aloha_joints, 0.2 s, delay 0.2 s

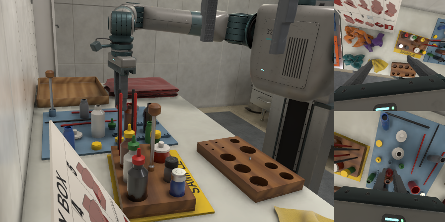R joints 94 51 -95 109 -88 87 -112, 578 -285 116, 0 0 -100, -18 -98 0, 25. L joints 119 30 -96 78 -67 104 -131, 651 203 388, 0 0 -100, 0 -100 0, 128. Torso joints 655. Base. Camera 1044 499 429, -61 -72 -34, -77 63 7
[2.082, 0.528, -1.675, 1.353, -1.171, 1.811, -2.291, 1.00, 1.649, 0.889, -1.659, 1.899, -1.538, 1.524, -1.956, 0.20, 0.655, 0.000, 0.000, 0.000]

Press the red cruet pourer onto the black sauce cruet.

[2.082, 0.528, -1.675, 1.351, -1.172, 1.812, -2.292, 1.00, 1.788, 0.935, -1.615, 2.123, -1.390, 1.615, -1.775, 0.00, 0.655, 0.000, 0.000, 0.000]
